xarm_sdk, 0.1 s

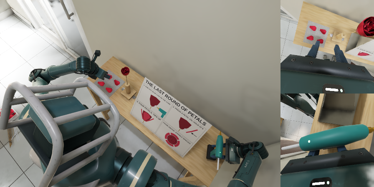R 368 -492 112, -22 57 -79, 96 25 -8, 45. L 415 226 247, 43 -4 -90, -9 -100 1, 49. Base. Camera 47 -236 1062, 40 24 -89, 50 -86 -1
right.set_servo_cartesian([367.9, -492.3, 111.5, -174.0, -37.4, 101.0])
right.set_gripper_position(350)
left.set_servo_cartesian([414.8, 226.3, 246.5, 179.5, -25.4, -4.7])
left.set_gripper_position(379)
base.move(0.0, 0.0, 0.0)

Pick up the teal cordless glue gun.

right.set_servo_cartesian([326.9, -468.8, 142.2, -174.8, -37.5, 100.0])
right.set_gripper_position(343)
left.set_servo_cartesian([414.3, 226.5, 246.4, 179.5, -25.4, -4.7])
